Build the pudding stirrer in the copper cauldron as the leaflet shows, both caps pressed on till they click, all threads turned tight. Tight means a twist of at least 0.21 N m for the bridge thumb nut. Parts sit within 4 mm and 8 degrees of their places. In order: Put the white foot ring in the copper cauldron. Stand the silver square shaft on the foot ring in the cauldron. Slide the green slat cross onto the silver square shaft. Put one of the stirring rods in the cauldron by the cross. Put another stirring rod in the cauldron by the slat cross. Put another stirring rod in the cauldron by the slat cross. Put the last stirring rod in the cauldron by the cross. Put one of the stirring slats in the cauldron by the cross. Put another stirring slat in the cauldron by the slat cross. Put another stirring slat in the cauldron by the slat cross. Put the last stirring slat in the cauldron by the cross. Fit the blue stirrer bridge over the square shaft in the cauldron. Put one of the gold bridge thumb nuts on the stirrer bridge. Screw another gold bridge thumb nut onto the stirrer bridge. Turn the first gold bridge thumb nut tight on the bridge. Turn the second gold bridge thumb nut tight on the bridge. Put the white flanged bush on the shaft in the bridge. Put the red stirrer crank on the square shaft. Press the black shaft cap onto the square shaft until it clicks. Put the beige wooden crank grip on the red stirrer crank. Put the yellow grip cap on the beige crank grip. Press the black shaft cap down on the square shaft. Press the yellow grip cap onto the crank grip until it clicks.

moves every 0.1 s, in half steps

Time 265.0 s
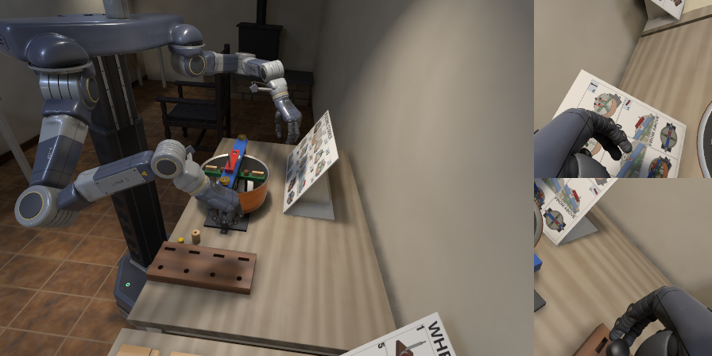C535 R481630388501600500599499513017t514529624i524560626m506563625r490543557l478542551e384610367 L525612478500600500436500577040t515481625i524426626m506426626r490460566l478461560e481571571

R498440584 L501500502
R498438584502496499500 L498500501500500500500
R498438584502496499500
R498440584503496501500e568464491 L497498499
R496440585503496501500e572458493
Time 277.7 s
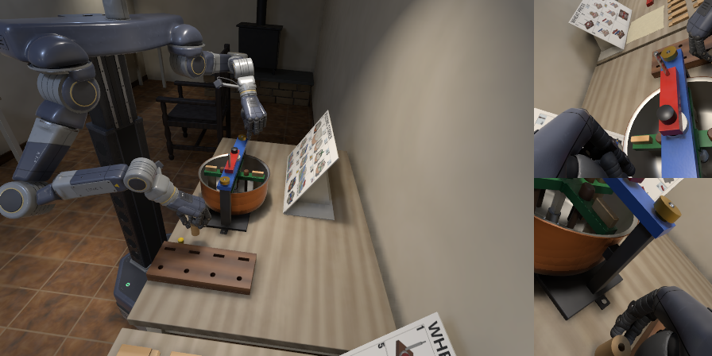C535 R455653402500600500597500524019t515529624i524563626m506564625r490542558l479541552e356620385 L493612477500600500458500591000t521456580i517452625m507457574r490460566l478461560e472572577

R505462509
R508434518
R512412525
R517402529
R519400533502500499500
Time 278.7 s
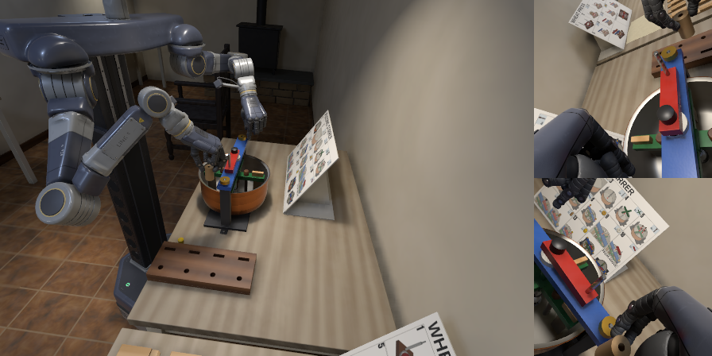C535 R467608420501600501597499524019t515530624i524563626m506564625r490542558l479541552e400604366 L493612476500600500458500591000t521456580i517452625m507457574r490460566l478461560e472572577

R539420563502500499500
R539426568
R537436564502500499500
R525464548
R514490529
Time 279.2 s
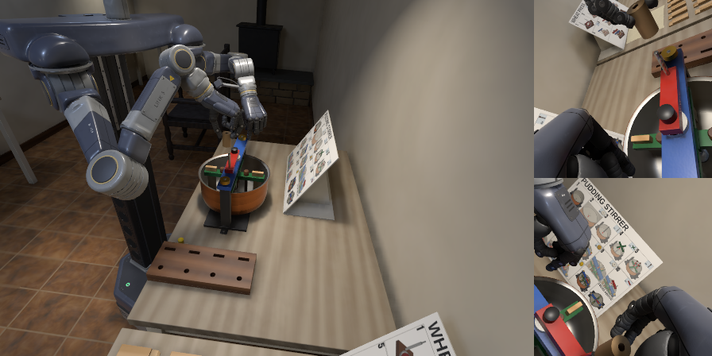C535 R477590437501600502597499524019t515530624i524563626m506564625r490542558l479541552e427587371 L493612477500600500458500591000t521456580i517452625m507457574r490460566l478461560e472572577

R504500511
hold
hold
hold
R497500499 L493496495497502499500
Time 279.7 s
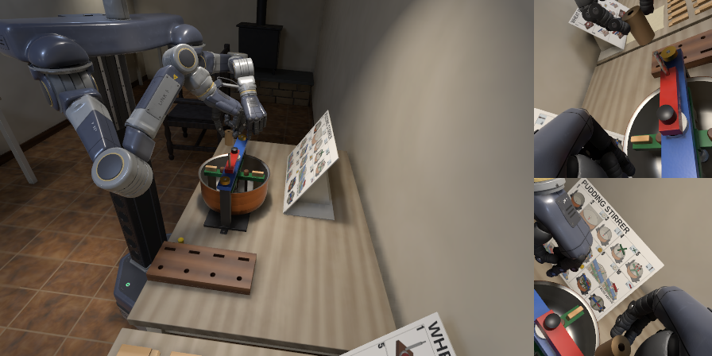C535 R478590438501600502597499524019t515530624i524563626m506564625r490542558l479541552e429587372 L493612477500600500458500591000t521456580i517452625m507457574r490460566l478461560e472572577

L488494486494506497500
L480488473490512494500
L471484461487518494500
L466484457483522494500
L465484455480524493500
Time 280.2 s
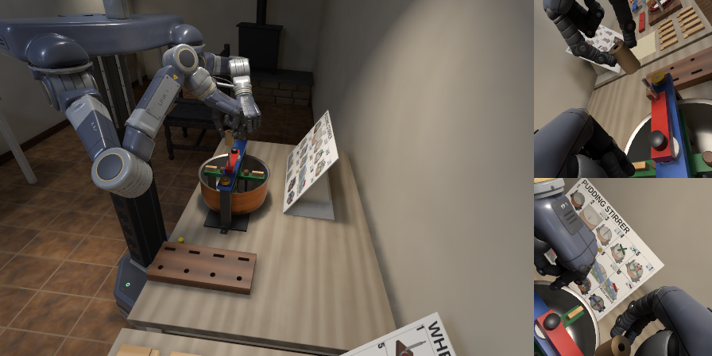C535 R478591438501600502597499524019t515530624i524563626m506564625r490542558l479541552e429587372 L487609468503599489471512595000t521456580i517452625m507457574r490460566l478461560e473577575

L468486456481522495500e510524485
L471492461484518496500e509522488
L479506475489512497500e500522493
L489516488496506500500
L496512498498502501500
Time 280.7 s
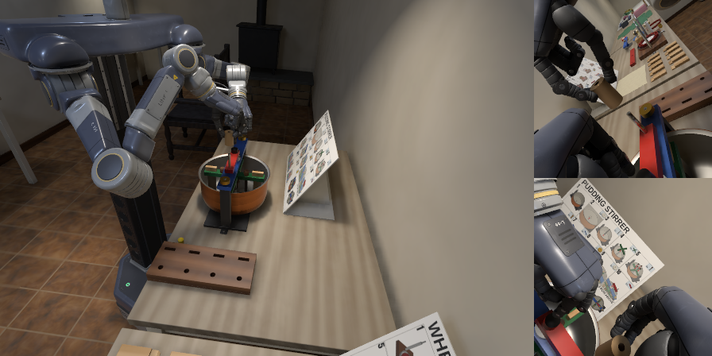C535 R478591438501600502597499524019t515530624i524563626m506564625r490542558l479541552e429587372 L481609460504597476485524596000t521456580i517452625m507457574r490460566l478461560e474583573

hold
hold
hold
L497508499
L497518499
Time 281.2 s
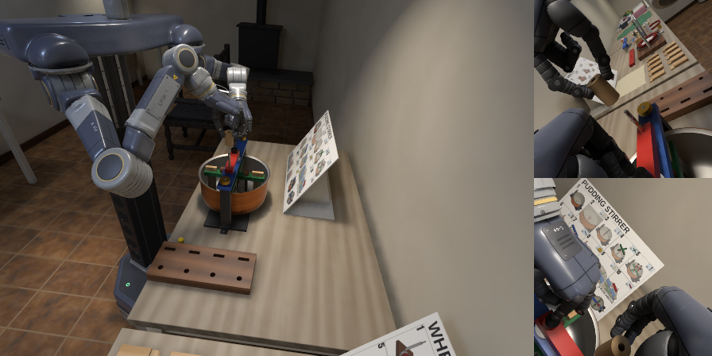C535 R478591438501600502597498524019t515530624i524563626m506564625r490542558l479541552e429587372 L481611460503597476486524596000t521456580i517452625m507457574r490460566l478461560e474584573

L498520501
L498520501
L497518499
L498524501
hold
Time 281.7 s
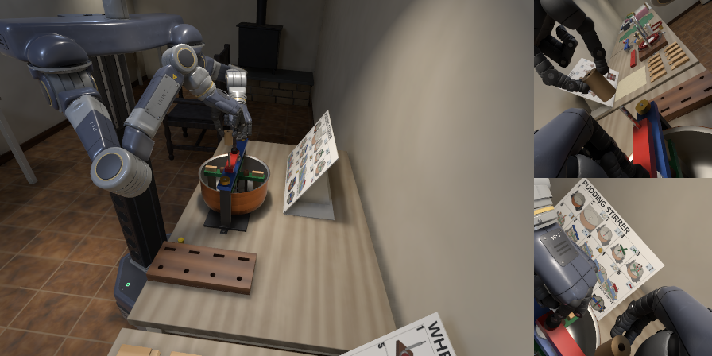C535 R478590438501600502597498524019t515530624i524563626m506564625r490542558l479541552e429587372 L481613460504596474486527595000t521456580i517453624m507457574r490460566l478461560e471587574

hold
hold
hold
L498526501
L498530501
L499534503
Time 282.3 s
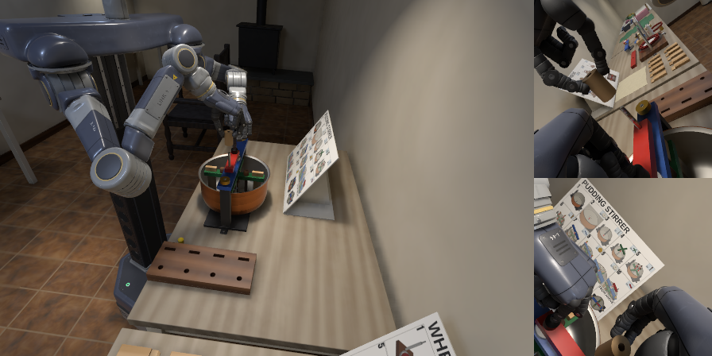C535 R478591438501600502597498524019t515530624i524563626m506564625r490542558l479541552e428587372 L481613459504596473486527595000t521456580i517454624m507457574r490460566l478461560e471587574

L499538503
Li500497501
hold
hold
L498528501
L498520501i499497501
